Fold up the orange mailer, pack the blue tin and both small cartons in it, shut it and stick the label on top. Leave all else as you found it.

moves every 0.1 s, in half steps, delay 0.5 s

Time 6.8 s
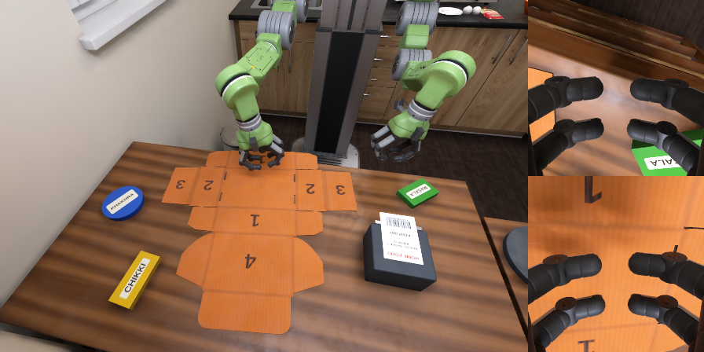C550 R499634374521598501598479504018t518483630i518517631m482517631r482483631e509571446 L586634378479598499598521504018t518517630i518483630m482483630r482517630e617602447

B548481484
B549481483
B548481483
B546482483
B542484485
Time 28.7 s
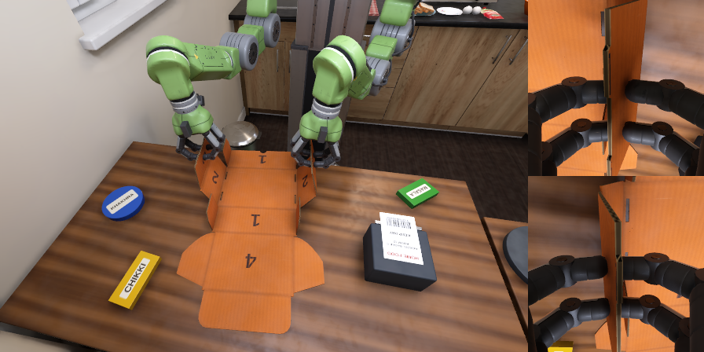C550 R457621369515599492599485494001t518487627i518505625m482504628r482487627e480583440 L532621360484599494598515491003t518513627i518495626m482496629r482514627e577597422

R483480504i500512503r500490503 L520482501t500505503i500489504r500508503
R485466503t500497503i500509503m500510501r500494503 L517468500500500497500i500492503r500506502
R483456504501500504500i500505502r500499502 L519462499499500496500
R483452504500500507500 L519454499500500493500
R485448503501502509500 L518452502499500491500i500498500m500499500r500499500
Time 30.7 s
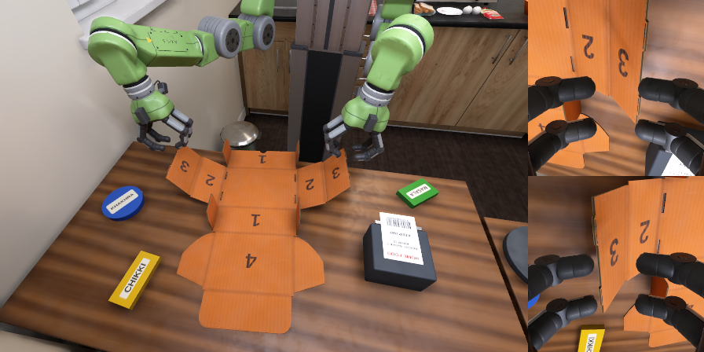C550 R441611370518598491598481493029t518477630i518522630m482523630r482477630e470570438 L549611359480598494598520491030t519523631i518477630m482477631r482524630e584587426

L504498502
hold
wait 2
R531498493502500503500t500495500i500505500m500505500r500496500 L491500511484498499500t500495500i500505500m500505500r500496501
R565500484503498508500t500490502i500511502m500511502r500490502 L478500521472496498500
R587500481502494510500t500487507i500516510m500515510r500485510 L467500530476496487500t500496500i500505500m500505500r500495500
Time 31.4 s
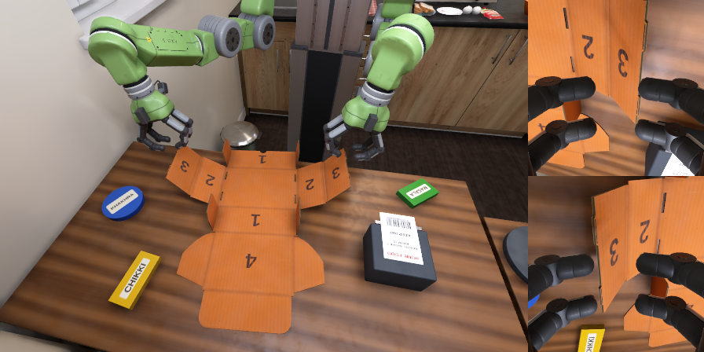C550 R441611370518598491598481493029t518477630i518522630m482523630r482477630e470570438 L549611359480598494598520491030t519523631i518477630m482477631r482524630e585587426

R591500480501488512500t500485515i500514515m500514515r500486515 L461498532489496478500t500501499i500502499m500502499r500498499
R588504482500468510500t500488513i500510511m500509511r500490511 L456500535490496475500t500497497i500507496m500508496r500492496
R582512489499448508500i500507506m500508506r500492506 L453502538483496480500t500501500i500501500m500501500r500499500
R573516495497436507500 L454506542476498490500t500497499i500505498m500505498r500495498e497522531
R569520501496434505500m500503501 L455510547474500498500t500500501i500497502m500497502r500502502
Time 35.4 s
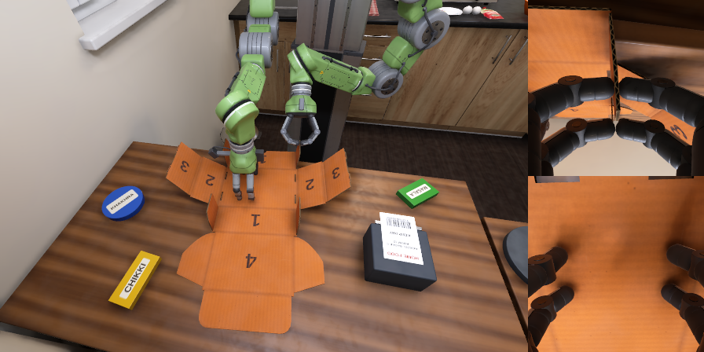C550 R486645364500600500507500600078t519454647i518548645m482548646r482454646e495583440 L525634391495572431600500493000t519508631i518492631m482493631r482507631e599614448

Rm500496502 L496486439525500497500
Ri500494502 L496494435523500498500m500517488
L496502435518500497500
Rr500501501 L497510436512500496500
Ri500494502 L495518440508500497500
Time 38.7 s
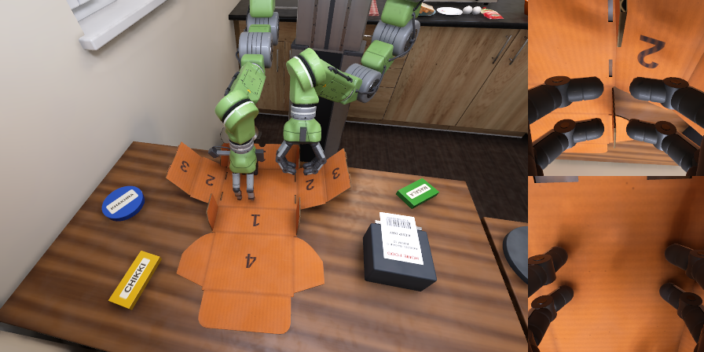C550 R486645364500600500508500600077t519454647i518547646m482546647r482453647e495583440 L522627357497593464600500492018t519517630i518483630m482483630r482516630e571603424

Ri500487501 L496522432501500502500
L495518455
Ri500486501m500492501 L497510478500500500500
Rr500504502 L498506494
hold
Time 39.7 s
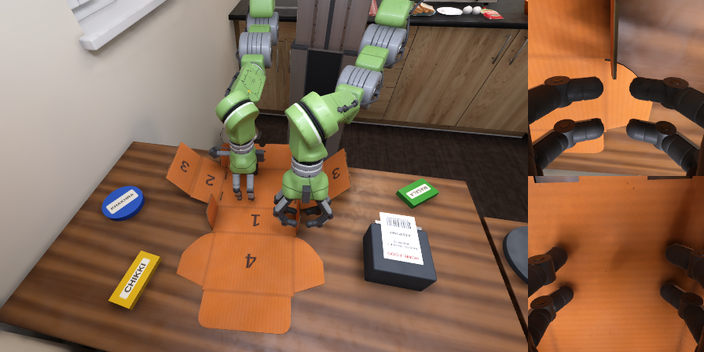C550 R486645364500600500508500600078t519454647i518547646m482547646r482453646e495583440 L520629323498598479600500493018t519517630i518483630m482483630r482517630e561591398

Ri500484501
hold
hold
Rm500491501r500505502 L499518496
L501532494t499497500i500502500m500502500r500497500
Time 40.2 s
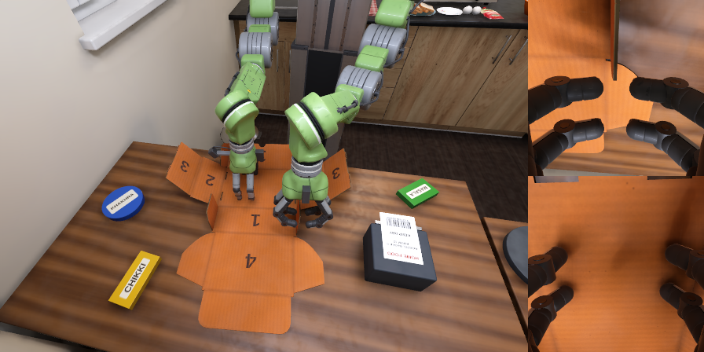C550 R486645364500600500508500600077t519454647i518547646m482547646r482453646e495583440 L520630323498598479600500493018t519517630i518483630m482483630r482517630e561591398

L502536496t499495500i500505500m500505500r500495500
Ri500483500r500505501 L499528496r500495500
Rm500490500 L498522497t500497500i500505500m500505500r500495500
L498514497t500497500i500505500m500505500r500495500
L498510497t500497500i500505500m500505500r500495500
Ri500483500r500506501 Lt500497500i500505500m500505500r500495500
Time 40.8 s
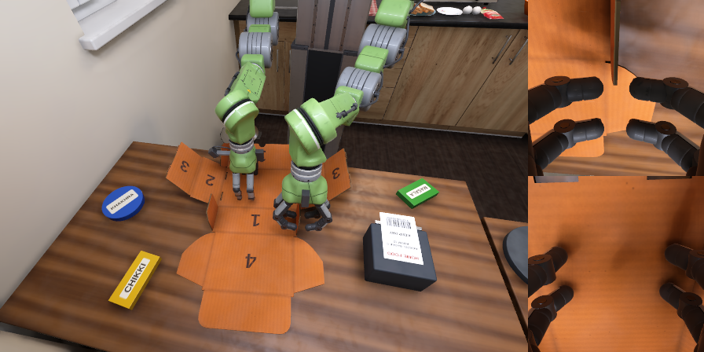C550 R486645364500600500508500600077t519454647i518547647m482547647r482453647e495583440 L520634322498598479600500493015t518515630i518484630m482484630r482515630e561593398

Ri500483500 L498498501t500496500i500505500m500505500r500496500
L499492508t500499499i500503498m500503498r500497498
L500486517t500495495i500510493m500510493r500490493
Ri500482500e501536509 L500480527t500490492i500517487m500516488r500484488e506496523
Rr500507501 L501478536500502500500t500488491i500518487m500517487r500482487
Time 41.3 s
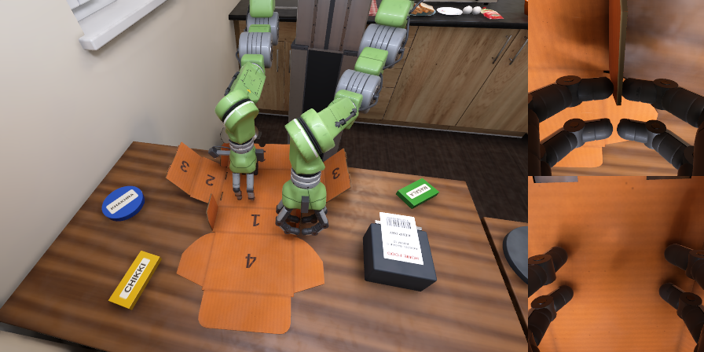C550 R486645365500600500508500600077t519454647i518547646m482546646r482453647e495583440 L520637323498598479600500493002t518509630i518491631m482492630r482508631e561594398

Rm500491501 L503480542497502500500t501487492i500519487m500519487r500481487
L502486548490500500500m500518488
L501492553484498499500
L503500557478500501500
Rm500492501 L504506554476500500500
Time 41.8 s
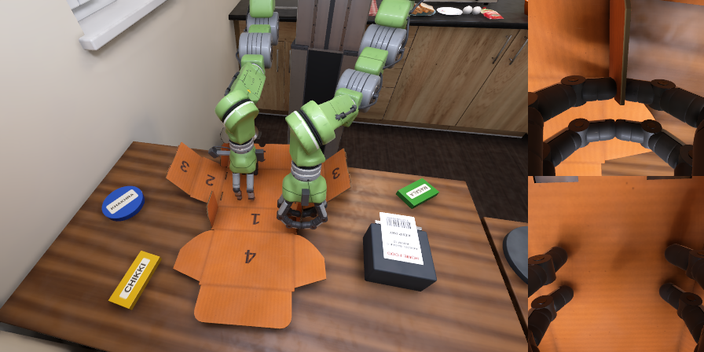C550 R486645364500600500508500600077t519454647i518547646m482546646r482454646e495585440 L520634327498598479600501492000t518508630i518493630m482495629r482505629e563594403

Rr500506501 L504514551471498501500
Ri500483501m500493501 L503520547470498502500
L504524541470500502500
L503526532473500500500
Ri500484501m500494501 L501526522483498500500
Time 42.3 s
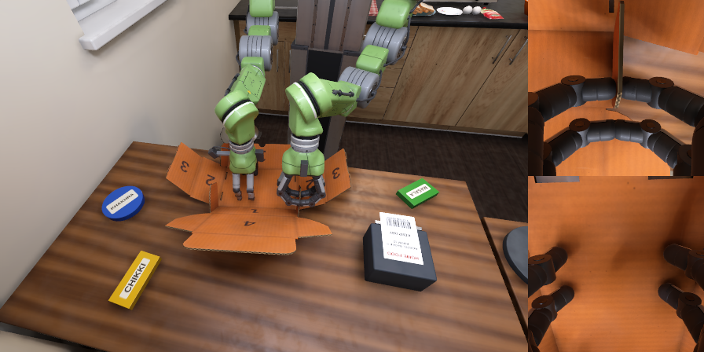C550 R486645364501600500508500600076t519454647i518546646m482545646r482454646e495585440 L521630340496594465600501492000t519507630i518493630m482495629r482505630e568603418

Rm500495501 L497524510493498500500
L497524502497500500500
Ri500485501m500496501 L498526501
Rr500508501 L499526498
Ri500486500m500497501
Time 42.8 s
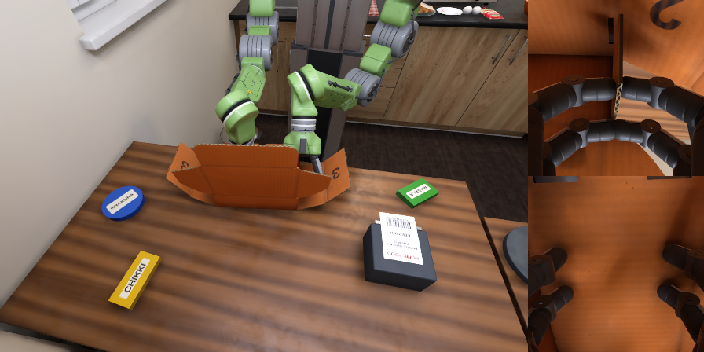C550 R486645364500600500508500600075t519454647i518545647m482544647r482453647e495585440 L522632350495581442600500492000t519508631i518493630m482495629r482505630e577612434

hold
Ri500487501m500498501 Lt499488490i501519487
R500536503m500499501
R500512503i500488501r500509501
R500482503t500502500i500491497m500496497r500507500
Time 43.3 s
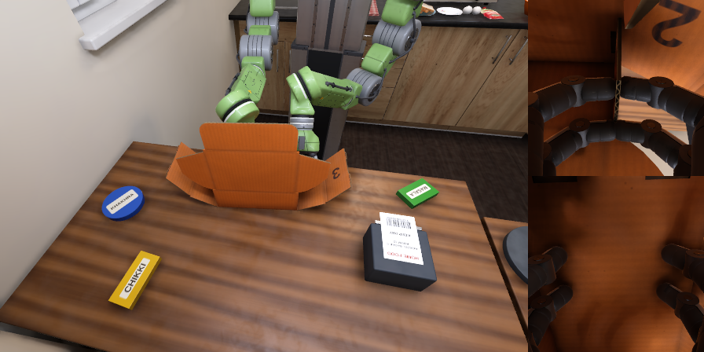C550 R486645365500600500508500600074t519454647i518544647m482543647r482453647e495585440 L521633352494579438600501492000t519507631i518493630m482495628r482505629e579613435

R500440507t500508493i500493488m500493488r500508494
R502406516497504500500t500511488i500496484m500490484r500509486
R500414524493520497500t500512486i500496488m500491488r500509485e500490527 Le500500500
R496436525489536495500t500509490i500493494m500491494r500509490 L502524499
R488454525485550493500t500506495i500491498m500490498r500509495
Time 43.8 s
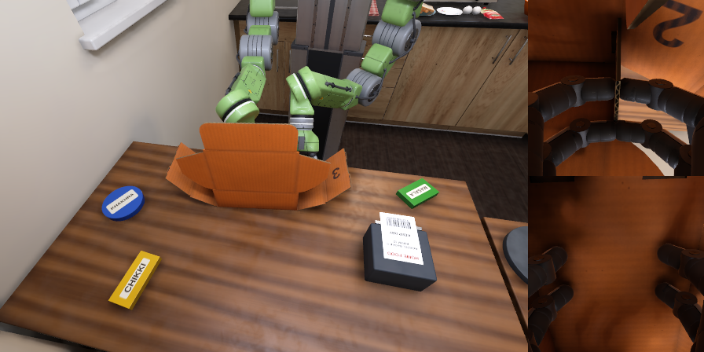C550 R486644365500600501507499600065t519454647i518536647m482541647r482458647e495585441 L521633351494579439600501492000t518507630i518493629m482495628r482506629e579613435

R484462523483558490500t500504499i500488500m500488500r500509499
R482470523481562491500t500504500i500495500m500495500r500511500
R476474522481562491500t500505500i500495500m500495500r500505500 L500524497503500498500
R475482520481562491500t500507500r500505500
R475488520483562490500
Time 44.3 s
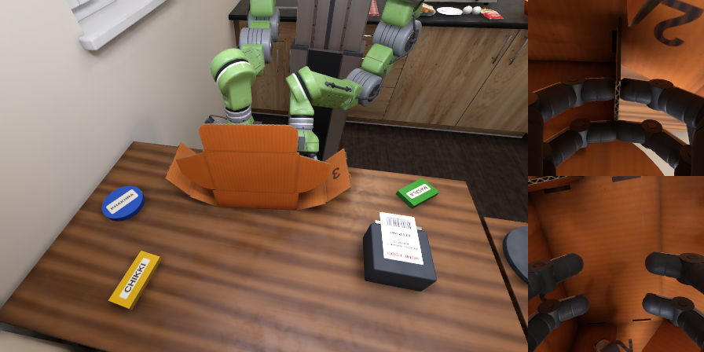C550 R485625371502600492529507595039t519471631i518526631m482526631r482472631e495583449 L521633351494579439600501492000t518507630i518493629m482495628r482506628e579613435

R474494518482560488500t500504500
R471498518481560487500t500504500
R470504516483558483500t500501498i500496498m500496498r500504498
R469508515482556478500t500501500i500499500m500499500r500500499
R469514512481552477500t500501500m500501500r500499500
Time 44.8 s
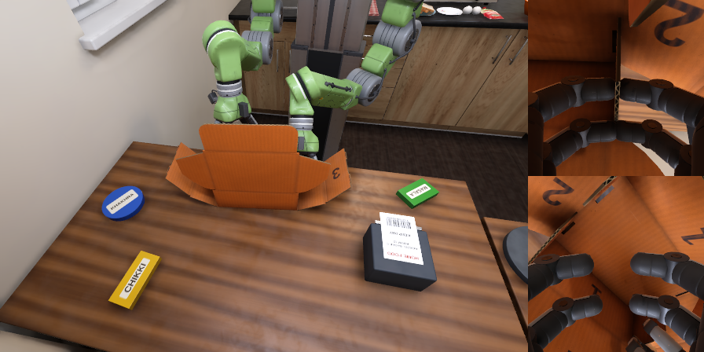C550 R480618376501596473576517563023t519479631i518518631m482517631r482482631e495590460 L521633351494579439600501492000t518507630i518493629m482495628r482506628e579613435

R472516512481548479500
R475516510486540483500i500501500
R482514505489530488500
R488508501495516493500
R496504498499506498500
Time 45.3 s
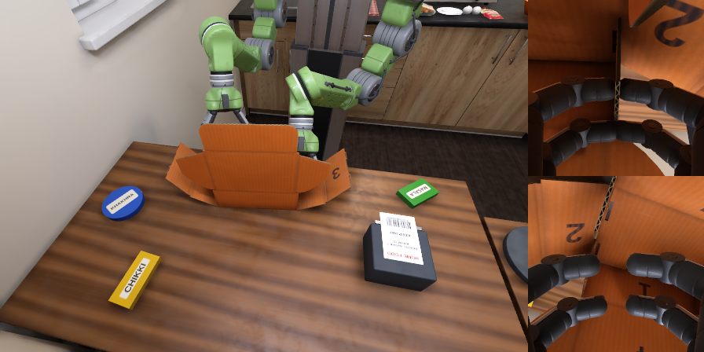C550 R472619380498590457598509515018t519482630i518516630m482516630r482484630e495600470 L521633351494579439600501492000t518507630i518493629m482495628r482506628e579613435

hold
hold
R500502497
hold
R499504496
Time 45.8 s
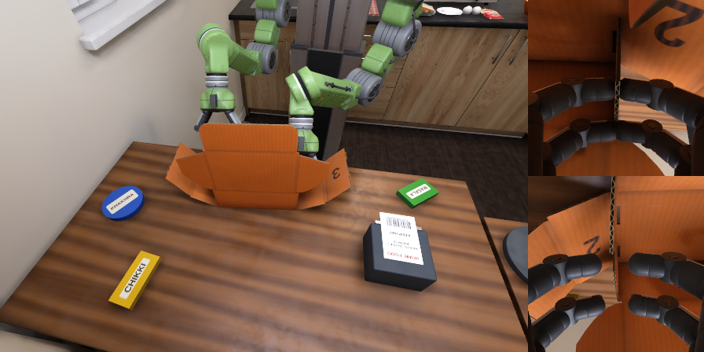C550 R468621382496587450600500492018t519483630i518517630m482517630r482483630e496604474 L521633351494579439600501492000t518507630i518493629m482495628r482506628e579613435

R500506493
hold
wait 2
R499516498
R499530498t500503500i500497500m500497500r500502500
R499534498t500505500i500495500m500495500r500505500
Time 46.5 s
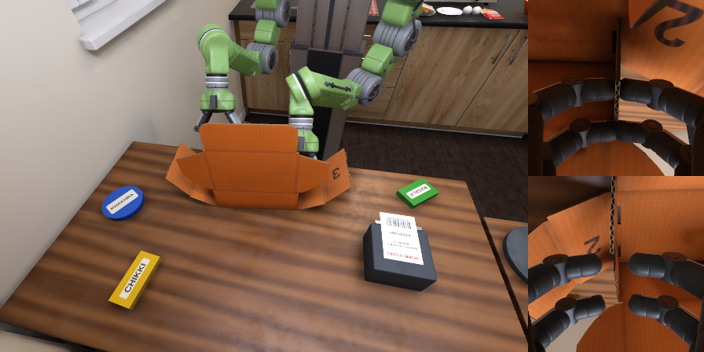C550 R468621382496587451600500492018t519483630i518517630m482517630r482483630e496605474 L521633351494579439600501492000t518507630i518493629m482495628r482506628e579613435

R500528497t500505500
R500520497t500504500i500495500m500495500r500505500
R499514496t500503500i500495500m500495500r500505500
R498508497t500503500i500495500m500495500r500505500
R499506496t500503500i500495500m500495500r500505500
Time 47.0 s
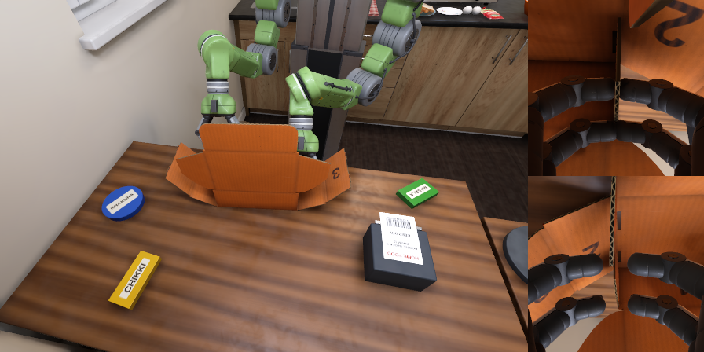C550 R468626382496587451600500492013t519486630i518514630m482515630r482485630e497606475 L521633351494579439600501492000t518507630i518493629m482495628r482506628e579613435

R500504486504500499500t500504500i500495500m500495500r500505500
R498504472510500500500t500501499i500497498m500497498r500503498
R497506458512500499500t500506495i500490493m500490493r500509493
R498510448512500499500t500510492i500483488m500484488r500516488
R496514446509500499500t500511492i500482487m500483487r500517488
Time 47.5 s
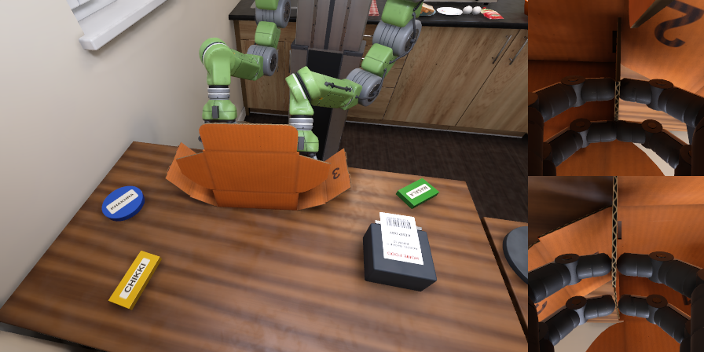C550 R468629381496587450600500492001t519491631i518508631m482508631r482492630e497607476 L521633351494579439600501492000t518507630i518493629m482495628r482506628e579613435

R497520451507500500500t500512493i500481488m500483488r500517489
R496526456507500500500
R495532462512500499500i500481487
R496530473513500498500t500512492r500517488
R498526487513500498500
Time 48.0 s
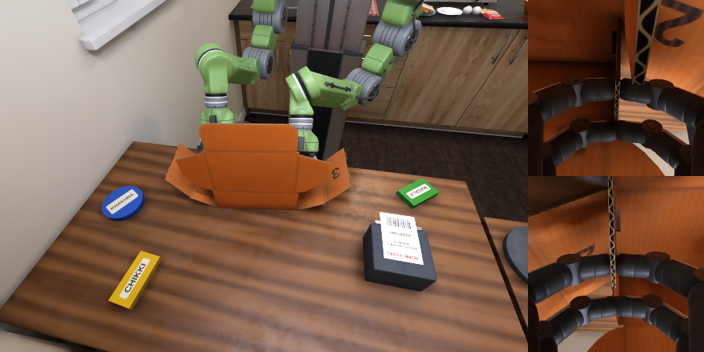C550 R467631372497591459600500492000t519492629i518506630m482505629r482495629e493605464 L521633351494579438600501492000t518507630i518493630m482495628r482506628e579613435

R503524498510500500500
R507528500507500500500
R506530498
hold
hold
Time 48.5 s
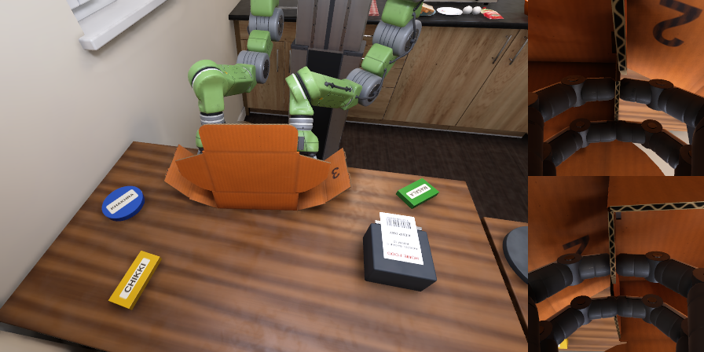C550 R466635365498594467600500493000t519492630i518506630m482506629r482495628e490602453 L521633351494579438600501492000t518507630i518493630m482495628r482506628e579613435

L499514496t500494496i500511494m500509495r500490495
L498508497t500500501i500501500m500501500r500499500
L498502497t500501500i500499500m500499500r500501500
R504528499 L498496497t500500499i500500499m500501500r500499500
L499484496t500500499i500500499m500500499r500501500
L503470498504500499500t500501499i500499499m500499499
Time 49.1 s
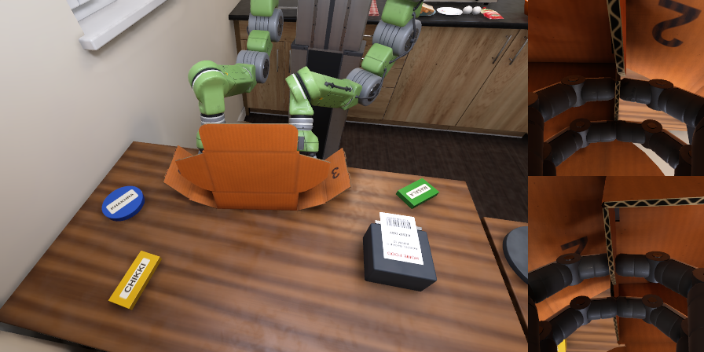C550 R467635365497595469600501493000t519492629i518506630m482505628r482495628e490602453 L521633351495579438600501492000t518507630i518493630m482495628r482506628e578613435

L521462509520500503500t500508499i500492500m500493500r500507500
L541460523538500505500t500513500i500486500m500487501r500513501
L562460525553502506500t500516502i500483501m500482502r500518502
L577460522560502509500t500515502i500484501m500482502r500517501
L593466510544504513500
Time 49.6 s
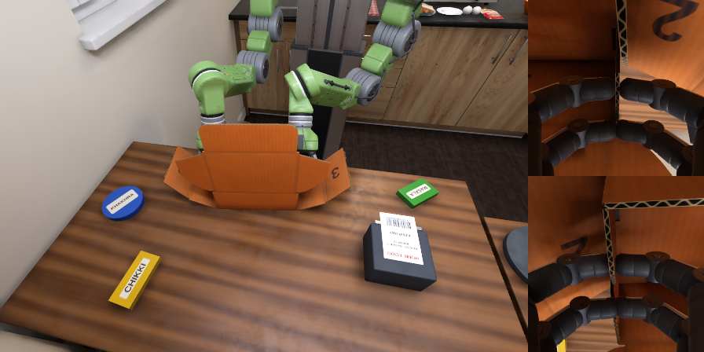C550 R467635365497595468600501493000t519492630i518506630m482505628r482494627e490602453 L521630352495580440600500492001t518509630i518492630m482493628r482508629e577612434

L605474500523504516500r500506500
Re500508500 L615486493510504515500r500503500e548480527
Re500510500 L620496489506504515500t500500499e545486532
L620518489499502513500
R503528500506502498500 L611540491494502512500
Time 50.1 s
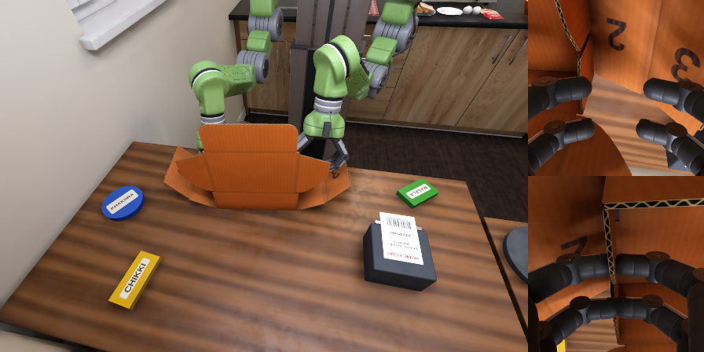C550 R467635365497595468600501493000t519492630i518506630m482505627r482494627e490602453 L537620358487596475599511492043t518530632i518471631m482472631r482528630e580601428

L574562494497502507500
L535580495504500502500
L508588494506500498500
L500582497505500497500
L499552498503500498500
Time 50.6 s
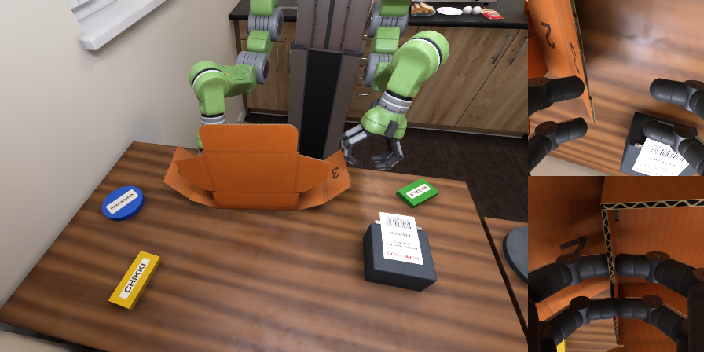C550 R467635365497595469600501493000t519492630i518506630m482505627r482494627e490602453 L566621357473594477596525489046t518531631i518470631m482470631r482531630e591601436

hold
hold
hold
L498502497
L496502498
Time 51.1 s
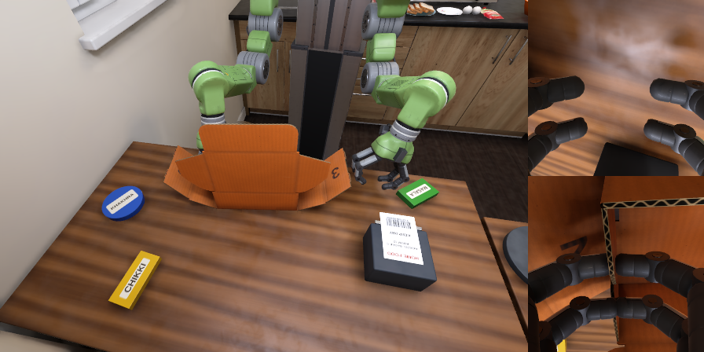C550 R467635365497595469600501493000t519492630i518506630m482505627r482494627e490602453 L571639357472594481596526489046t518531631i518470631m482470631r482531630e592609440

L486496498
L473488497
L464470498
L460456499
L458452500
L456460499
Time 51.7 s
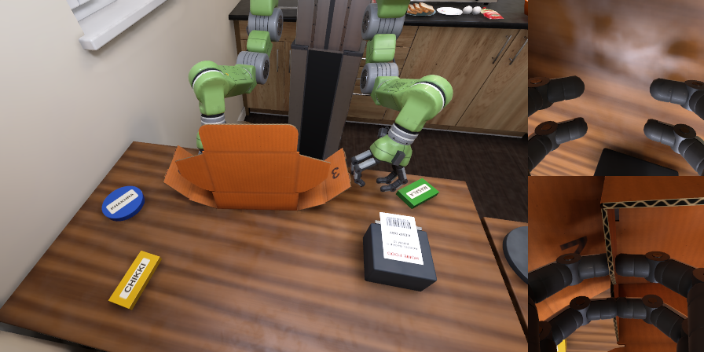C550 R467635365497595469600501493000t519492630i518506630m482505627r482494627e490602453 L570639357473594481596526489046t518531631i518470631m482470631r482531630e591609440

L447472501504500502500
L440480501505500504500
L434488500506502505500
L434494500506502508500i500499500
L437502500506502513500
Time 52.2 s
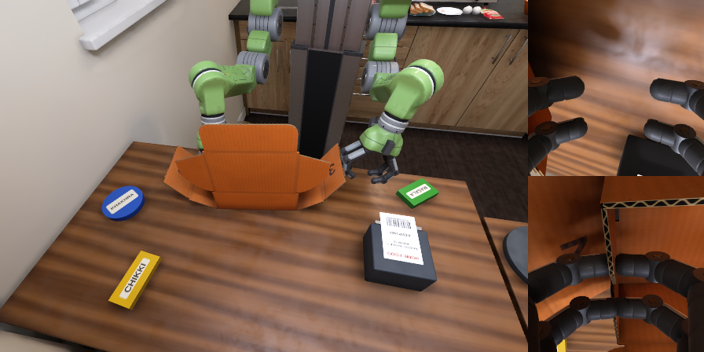C550 R467635365497595469600501493000t519492630i518506630m482505627r482494627e490602453 L560629357473594480596525489046t518531631i518470631m482470631r482531630e590606436

L440506501506502515500
L440512501506502515500
L441516500505502514500
L447520501505502511500
L451520500505502507500
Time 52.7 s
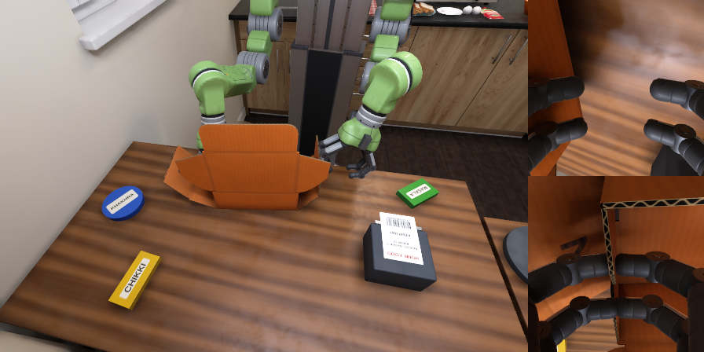C550 R467635365497595469600501493000t519492630i518506630m482505627r482494627e490602453 L544626358467593485594532490046t518531631i518469631m482470631r482531630e586605430

L454516501503500500500
L456512499500500497500t500498500i500502500m500501500r500498500
L456508499500498490500t500499499i500500501m500503499r500497499
L454508501499498481500t500496498i500501502m500507498r500492498
L457512501499496471500t500491497i500505501m500512497r500486496
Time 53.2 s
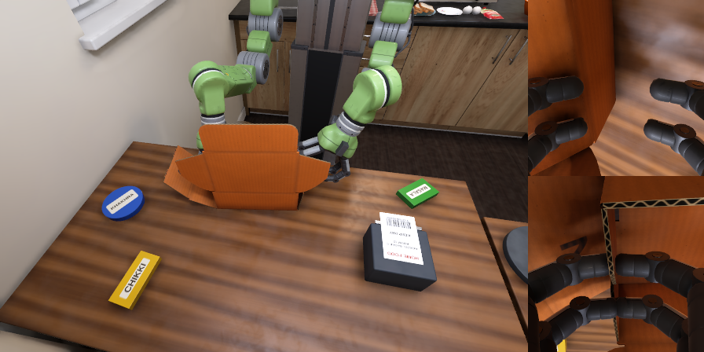C550 R467635365497595469600501493000t519492630i518506630m482505627r482494627e490602453 L530629359457590491590542490047t518531631i518469631m482470631r482531630e584608427

L466516500499494464500i500504502m500511497
L477518499498494460500t500501501i500488508m500495502r500504502
L488518501497496461500t500502502i500493509m500498503r500503503
L494528502499496467500t500497502i500498507m500501503r500502502
L500534503502498474500t500496501i500499503m500503502r500501501
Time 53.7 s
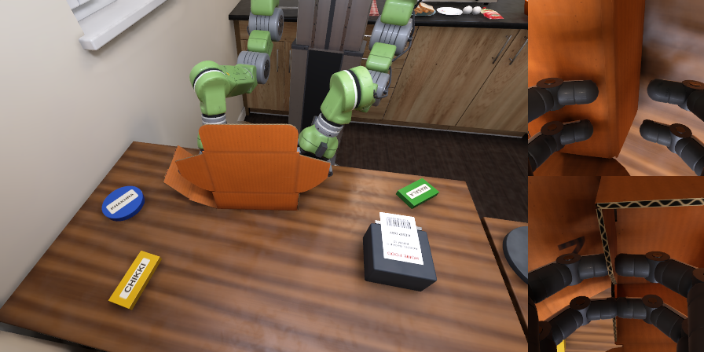C550 R467635365497595469600501493000t519492630i518506630m482505627r482494627e490602452 L520630360468594490594532491027t518526629i518483623m482478628r482523628e577606423

L504538502t500498500i500497501m500504501
L507536500501500494500m500505500
L510534498m500502500
L510532498t500493497i500510496m500509496r500490496
L512530496t500487494i500520491m500517490r500481491
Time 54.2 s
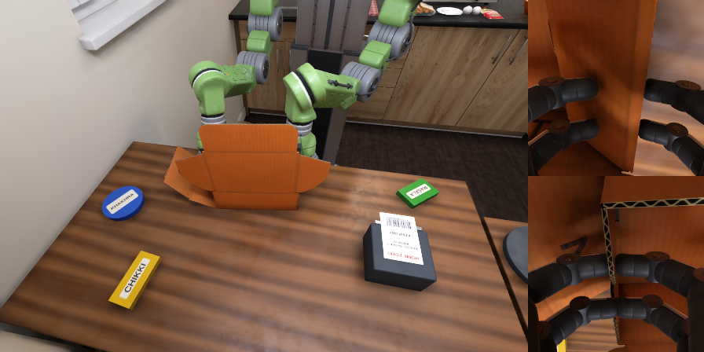C550 R467635365497595469600501493000t519492630i518506630m482505627r482494627e490602453 L518635361497599489600502495028t518524631i518480630m482481630r482525630e568600420

L512526496t500484492i500524486m500523485r500476487
L512526496i500518490m500521488r500481490
L512528496
L508528497t501489495i500515493m500517491
L505524497t501489497i500513496m500516493r500484494
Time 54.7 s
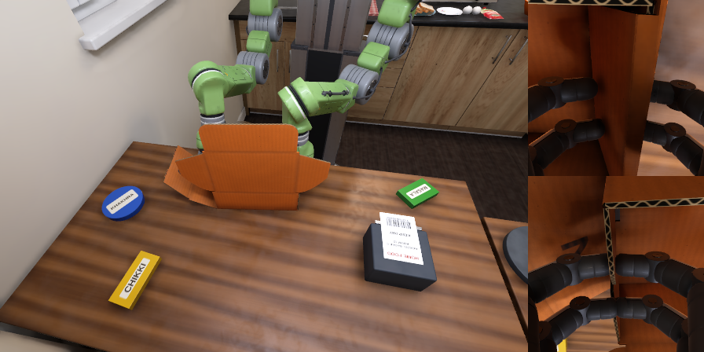C550 R467635365497595469600501492000t519492630i518506630m482505627r482494627e490602453 L519642361499599489600501494019t518520629i518484627m482485628r482520628e569603422

L505526497i500513495
hold
L506528498
L505530497
hold
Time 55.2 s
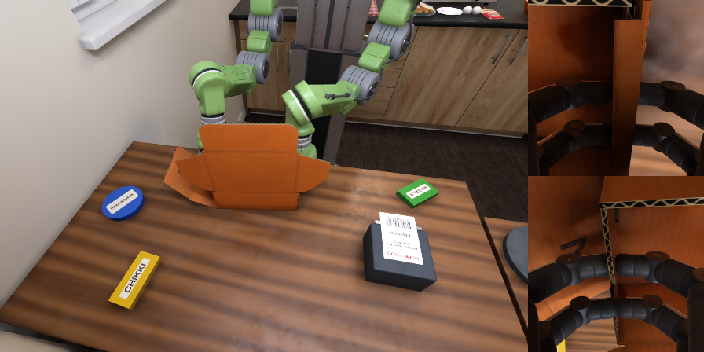C550 R467635365497595469600501493000t519492630i518506630m482505628r482494627e490602452 L521643361499599488600501495006t519514626i518491624m482492625r482514625e570604422

L505532497
hold
hold
hold
hold
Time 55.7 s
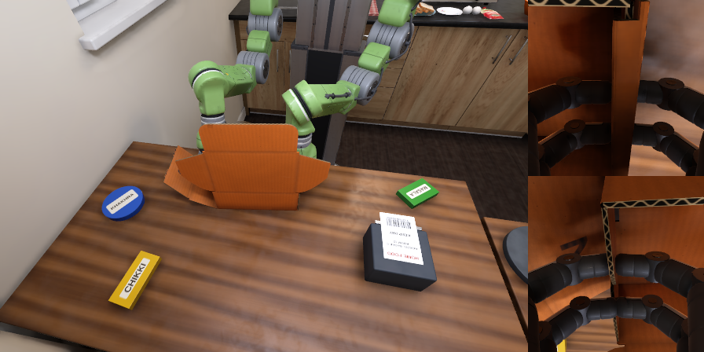C550 R467635365497595469600501493000t519492630i518506630m482505628r482494627e490602452 L521643361499599488600501494006t519513627i518491624m482491625r482514625e570604422

hold
L498504494500500500500
hold
Lt499490494i500514493m500517490r500484492
hold
L498502497
hold
Lt501489493i500513492r500483490
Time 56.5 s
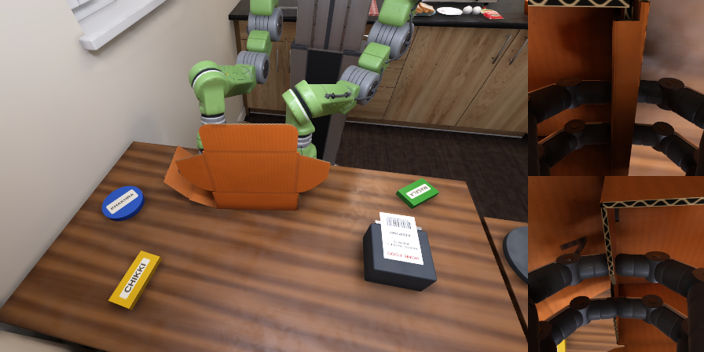C550 R467635365497595469600501493000t519492630i518506630m482505628r482494627e490602452 L521643361499599487600501494005t519513628i518492626m482492627r482514627e570604422

Rm500484490r500517490
Rm500485490r500516490
Rr500515491 L499502498
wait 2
Rm500486491r500514492
Rm500485491 Lt500493496i500508495m500510494r500489495
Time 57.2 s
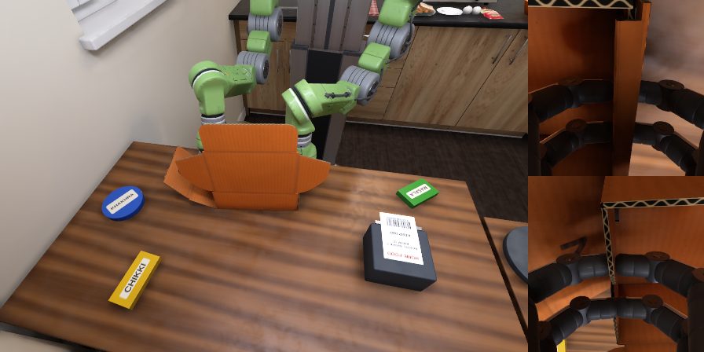C550 R467635364497595469600501493000t519492630i518506630m482506627r482495627e490602452 L520642361498599488600501494005t519513629i518492626m482492627r482514627e570604422

Rr500515492 Lt500499499i500502499m500502499r500498499
Rm500484491 Lt500501500i500499500m500499500r500501500
Rr500516492 Lt500502500
Rm500485491r500515492 Lt500502500i500498500m500498500r500502500
Rm500483491r500516492 Li500498500m500498500
Rr500515492
Rr500517492
L502500496496500501500
L504496495484500499500
L507492495470498499500i500498501m500497501r500500501
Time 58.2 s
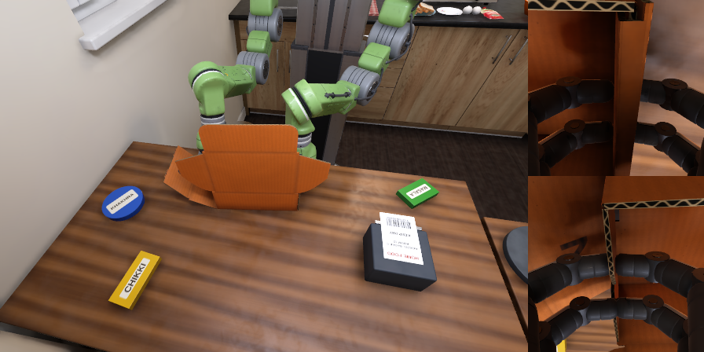C550 R467635364497595469600501493000t519492629i518506630m482506627r482495626e490602452 L520643361498599488600501494010t519516629i518490626m482490627r482517627e570604422

L505482494464498501500t500500501i500496503m500495502r500500502
L503474493462500502500i500496503r500499502
L500470493460500502500i500497502m500497501
L500474493460500502500i500498501m500498501
L500478493461500500500t500500501i500498501r500500501
L499480491462500502500t500495501i500503501m500503501r500497501
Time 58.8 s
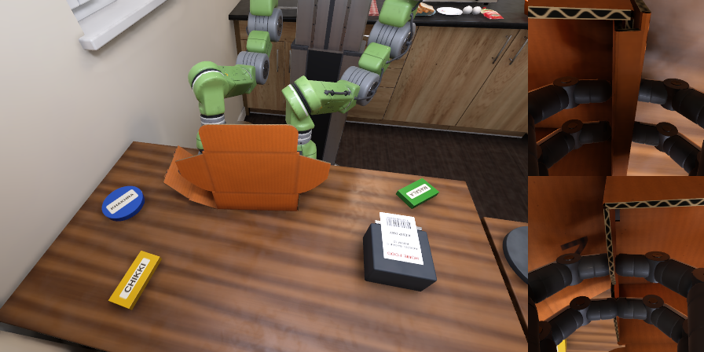C550 R467635364497595469600501493000t519492629i518506630m482506627r482495627e490602452 L521641360499596474600500495012t519517629i518488627m482488628r482517628e573608428

L499482491467500501500i500504501m500504501r500496501
L500486493472500502500t500495500i500504500m500504500r500495500
L499492496478500501500t500496500i500505500m500505500r500495500
L499498496486500500500t500501500i500505500m500505500r500495500
L498500497493500500500i500500499m500505500r500495500
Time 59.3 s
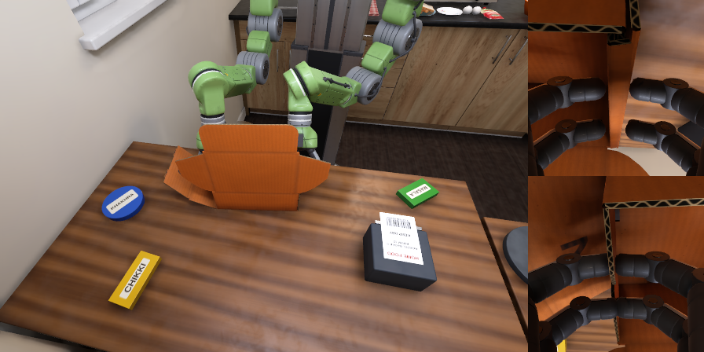C550 R467635364497595469600501493000t519492629i518506630m482506627r482495627e490602452 L521633357497582442600500495016t519516630i518484630m482484630r482516630e580613437

Li500499499m500505500r500495500
L499502498t500497498i500504498m500502498r500498498
Lt500491495i500513494m500509493r500491493
Lt500487492i500520488m500516488r500484488
L499502498t500486490i500521485m500518486r500482486
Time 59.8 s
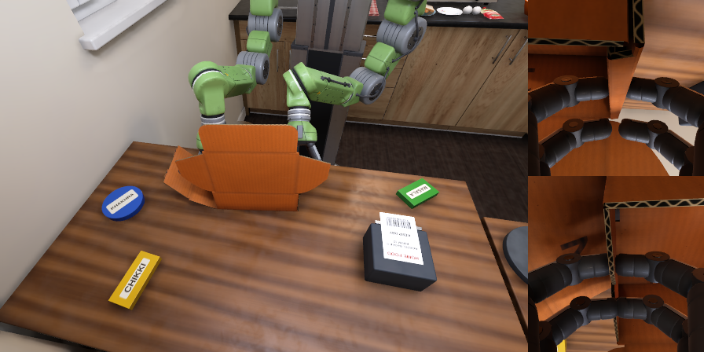C550 R467635364497595469600501493000t519492629i518506630m482506627r482495627e490602452 L521630356496569427600500495007t519512631i518489631m482491631r482509631e583615441

Lt500485490i500521485m500519487r500481487
hold
Li500522485
hold
L500500500
